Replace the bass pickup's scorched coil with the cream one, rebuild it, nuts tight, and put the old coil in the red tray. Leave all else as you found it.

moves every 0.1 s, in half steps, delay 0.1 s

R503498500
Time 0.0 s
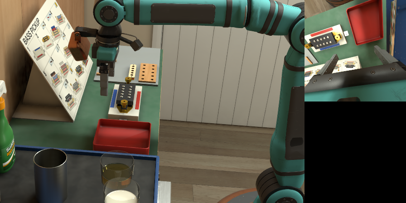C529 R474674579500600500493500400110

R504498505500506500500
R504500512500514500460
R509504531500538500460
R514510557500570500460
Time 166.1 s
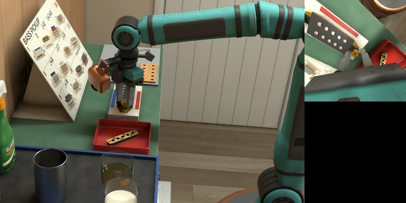C529 R486698596500600500580500440034

R502496499500350500500
R500496500500350500500
R501498502500350500500
R501498502500348500500
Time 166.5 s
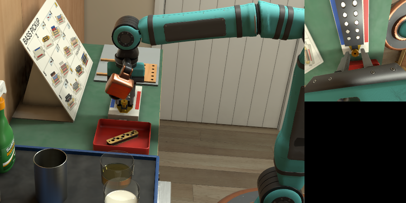C529 R486697596500600500596500529034

R503498500500348500500
R502498499500356500500
R502498499500396500500
R502498499500440500500
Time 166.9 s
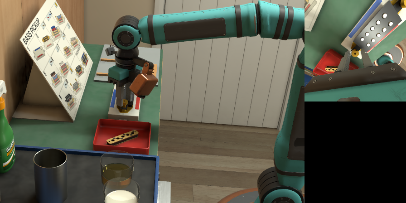C529 R486697596500600500552501585034

hold
hold
hold
hold
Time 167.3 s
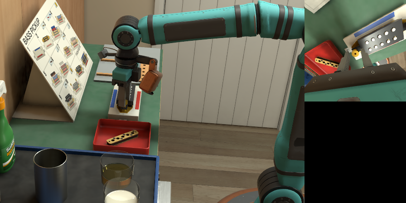C529 R486697596500600499528501596034

R503498500500548500479
R503498500500594500500
R503498500500632500500
R502498499500646500500
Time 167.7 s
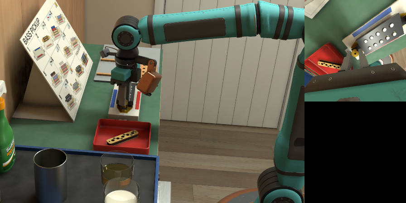C529 R486698596500600500546500589021

R500498500500650500500
R501498502500650500500
R501498502500650500490
R503498500500650500500
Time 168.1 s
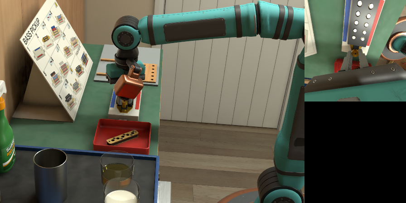C529 R486698596500600500596500529020

R503498500500652500500
R503498500500652500500
R503498500500652500500
R503498500500652500500
